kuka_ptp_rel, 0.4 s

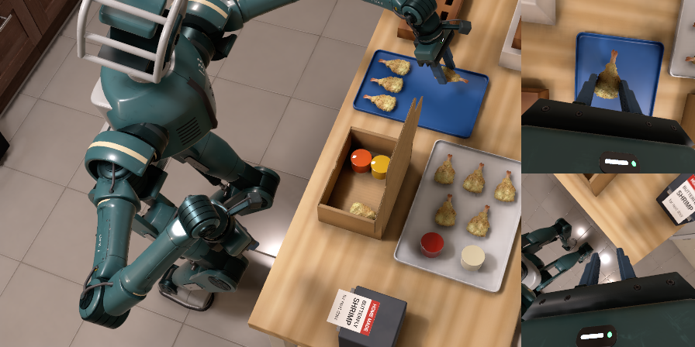R joints 94 71 -52 110 -66 107 -10, 375 -298 208, 19 32 -93, 86 -51 -1, 30. L joints 89 46 -73 71 -103 82 14, 635 331 73, 40 -5 -92, -15 -99 -1, 40. Torso joints 253. Base. Camera 781 -859 1563, -27 45 -85, 93 36 -11

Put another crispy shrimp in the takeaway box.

R: PTP_REL {A1 0.01, A2 0.05, A3 0.02, A4 0.06, A5 0.04, A6 -0.01, A7 0.02}
L: PTP_REL {A1 0.26, A2 1.09, A3 0.14, A4 3.58, A5 0.03, A6 0.99, A7 2.44}
L: GRIP(38.5)
